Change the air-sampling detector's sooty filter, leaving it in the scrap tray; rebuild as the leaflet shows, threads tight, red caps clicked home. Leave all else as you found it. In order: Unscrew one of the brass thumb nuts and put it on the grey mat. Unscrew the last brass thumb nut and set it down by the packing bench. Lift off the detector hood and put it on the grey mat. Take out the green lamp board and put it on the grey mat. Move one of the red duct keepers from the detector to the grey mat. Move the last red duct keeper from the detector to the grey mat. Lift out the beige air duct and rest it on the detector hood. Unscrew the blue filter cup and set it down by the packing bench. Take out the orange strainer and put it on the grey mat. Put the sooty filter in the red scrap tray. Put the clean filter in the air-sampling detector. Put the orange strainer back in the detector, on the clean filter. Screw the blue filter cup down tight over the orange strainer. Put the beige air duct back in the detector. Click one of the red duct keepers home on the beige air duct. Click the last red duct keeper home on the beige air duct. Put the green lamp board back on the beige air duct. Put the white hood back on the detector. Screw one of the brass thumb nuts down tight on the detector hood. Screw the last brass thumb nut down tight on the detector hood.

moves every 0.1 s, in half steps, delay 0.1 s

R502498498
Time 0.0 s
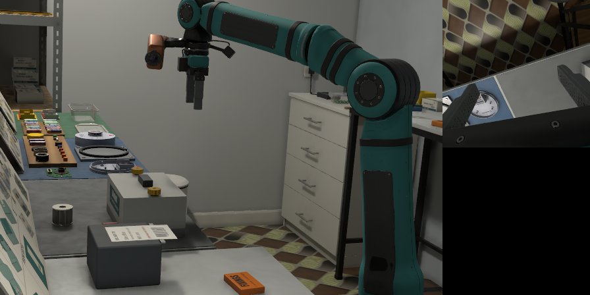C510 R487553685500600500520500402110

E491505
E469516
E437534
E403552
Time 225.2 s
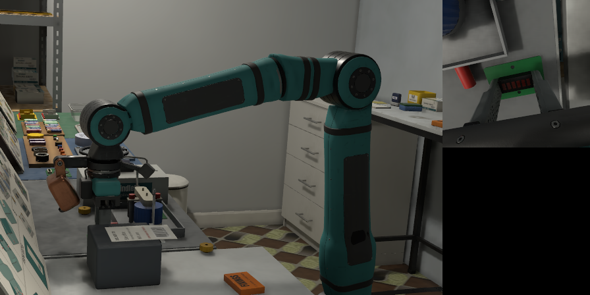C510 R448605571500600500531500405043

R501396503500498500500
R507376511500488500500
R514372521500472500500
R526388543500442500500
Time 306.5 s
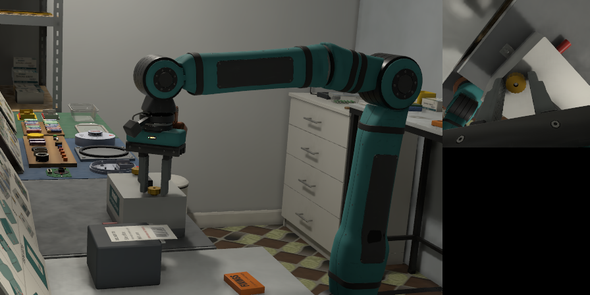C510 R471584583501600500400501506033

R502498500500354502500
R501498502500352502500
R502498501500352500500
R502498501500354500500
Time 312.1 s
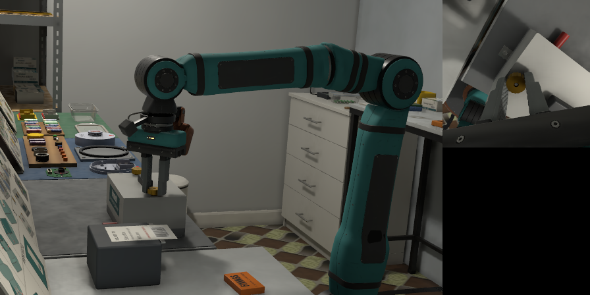C510 R471585583500600500419500559024

R501498501499556499500
hold
hold
hold
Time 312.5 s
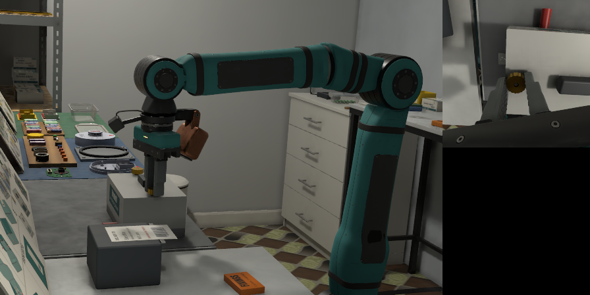C510 R471585583500600500444500583024

hold
R502498501500456500510
R502498501499414502509
R500498500499380502500
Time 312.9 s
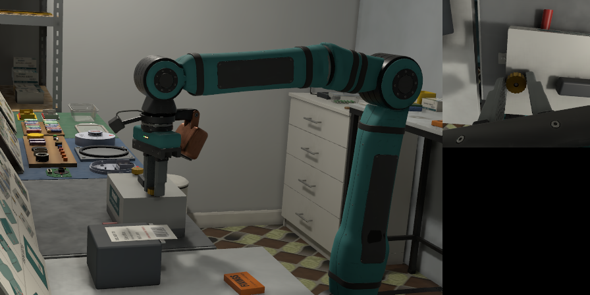C510 R471585583500600500430500571033

R503498500499368501500
R503498500500366500500
R503498501500366500500
R502498501500366500500
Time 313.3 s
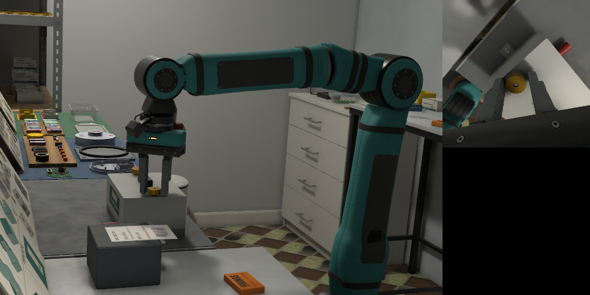C510 R471585583500600499400500504033

R502498500500366502500
R502496500500364502500
R502496501499364502500
R502498501500364500500
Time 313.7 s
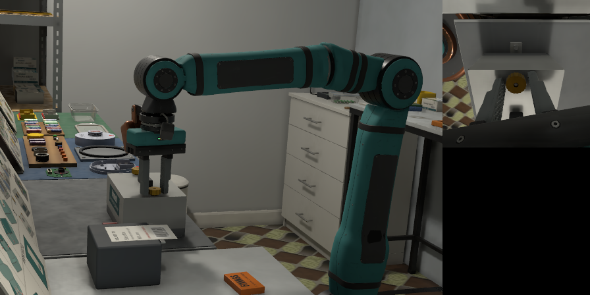C510 R471585583500600499426500433033

R501498501500366500500
R501498502500366500500
R503498501498366501500
R502498501498366501500
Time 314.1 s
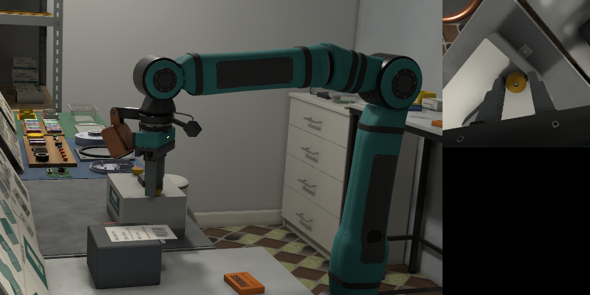C510 R471585583501600500493500400033

R502498500498366502500
R502498500500366502500
R502498501499364502500
R502498501500364500500
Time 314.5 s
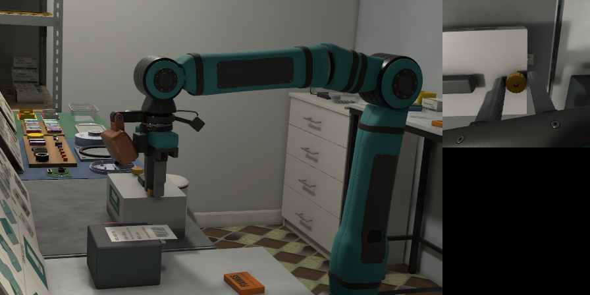C510 R471585582500600500565500424033

R502498501500372500500
R501498502500408500500
hold
hold
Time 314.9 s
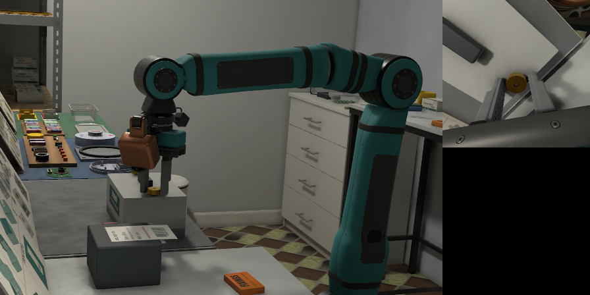C510 R471585583500600500596500472033

R502498499500496500500
hold
hold
R502498501500546500484
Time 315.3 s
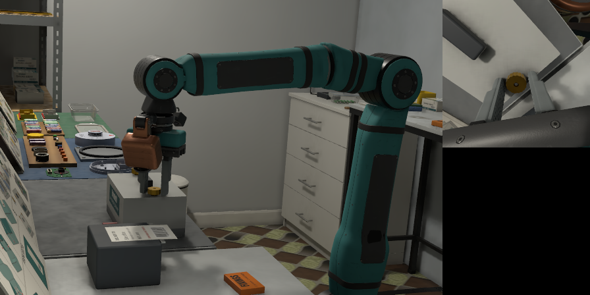C510 R471585582500600500597500474033

R502498501500592500500
R501498502500630500500
R501498502500642500500
R501498502500644500500
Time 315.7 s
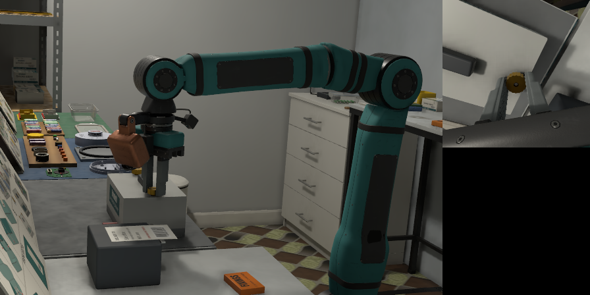C510 R471585582500600500565500424025

R502498501500644500500
R502498501500644500490
R502498501500646500500
R502498500500646500500
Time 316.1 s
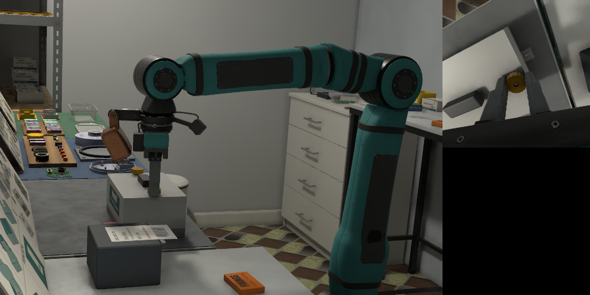C510 R471585583500600500489500401025

R502498500500646500500
R503498501500644500500
R503498501500644500500
R503496500500646500500
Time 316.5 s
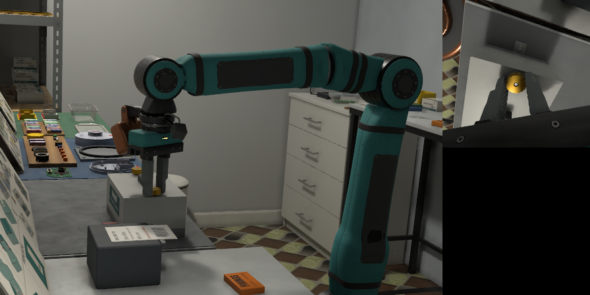C510 R471585583500600500420500440025

R503498500500648500500
R502498501500650500500
R502498500500640498500
R502498500500600498490
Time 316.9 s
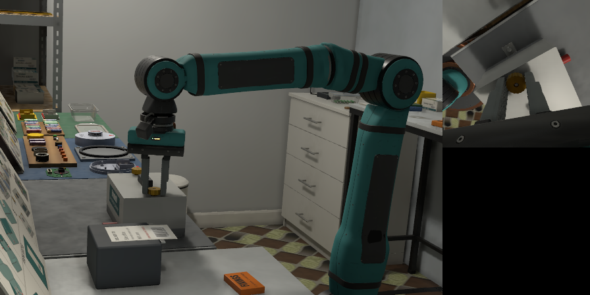C510 R471585583500600500402500519025

hold
R501498502500522500490
hold
hold
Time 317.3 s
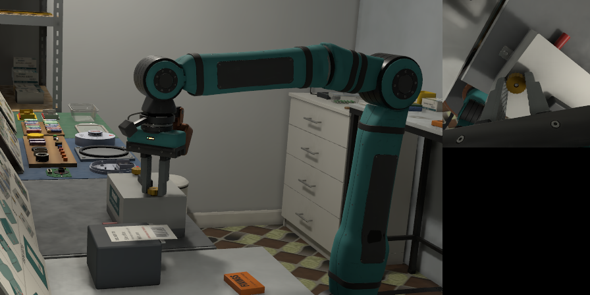C510 R471585582500600500408500540025

hold
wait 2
R501498502500504500511
hold
hold
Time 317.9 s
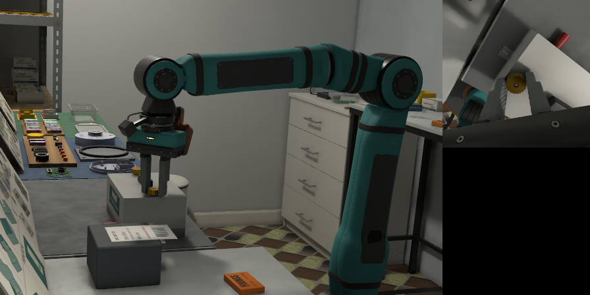C510 R471585583500600500409500541036

hold
hold
hold
R503482501
R503464501
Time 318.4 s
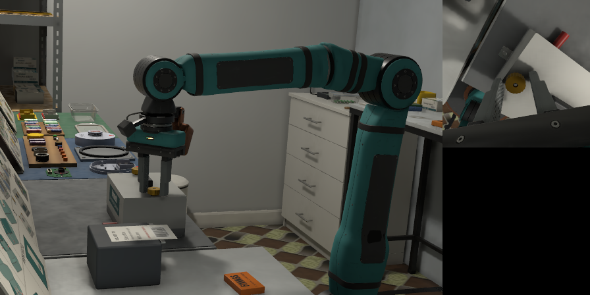C510 R471585583500600500409500542036

R504436503
R506418504500500500524
R512404512
R518400520
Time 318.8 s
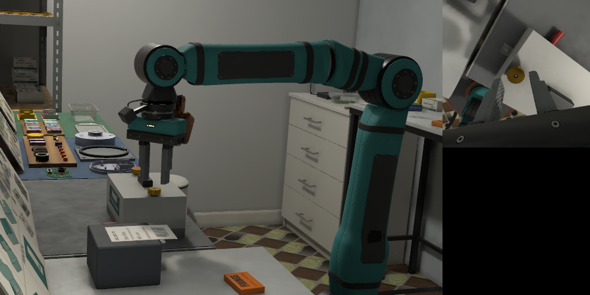C510 R472575583500600500409500542051

R527402529
R529408535
R529422533
R525436530
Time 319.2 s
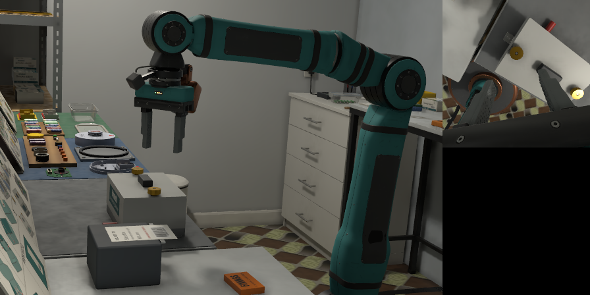C510 R475559587500600500409500542060

R519452522
R517464517
R512474512
R508482507
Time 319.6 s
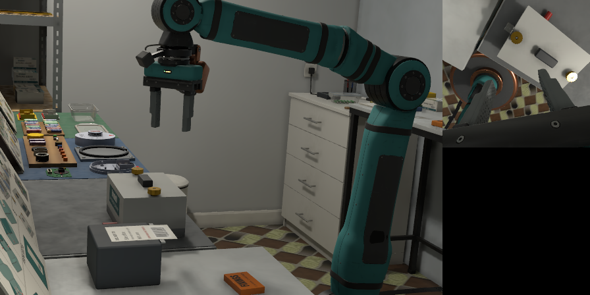C510 R478551591500600500409500542060

hold
hold
R503498501
hold
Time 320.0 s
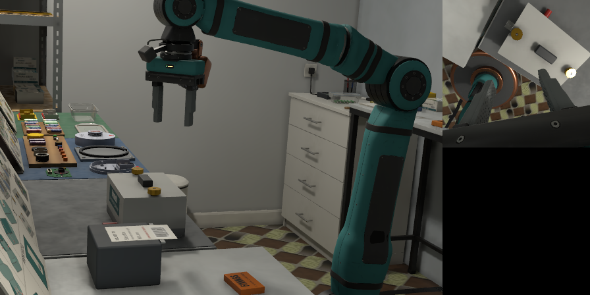C510 R479550592500600500409500542060

hold
hold
hold
hold
